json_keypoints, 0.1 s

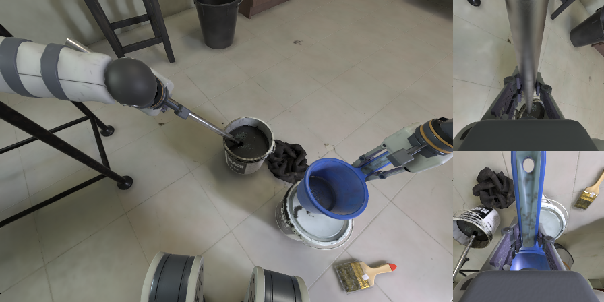R 457 -314 318, -6 18 -98, -82 -57 -5, 27. L 562 232 376, 58 23 -78, 78 -41 47, 20. Camera 243 10 745, 45 7 -89, 15 -99 0
{"right": {"points": [464.0, -334.9, 436.2, 476.3, -300.3, 319.5, 437.8, -326.7, 317.0]}, "left": {"points": [492.3, 204.6, 470.2, 577.8, 223.6, 385.8, 546.7, 239.8, 367.2]}}

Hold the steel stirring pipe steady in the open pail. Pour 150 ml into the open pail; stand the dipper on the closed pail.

{"right": {"points": [445.6, -351.9, 423.1, 441.9, -326.6, 305.4, 425.4, -338.0, 305.2]}, "left": {"points": [492.0, 204.7, 470.7, 569.9, 227.4, 381.8, 554.2, 235.6, 372.4]}}
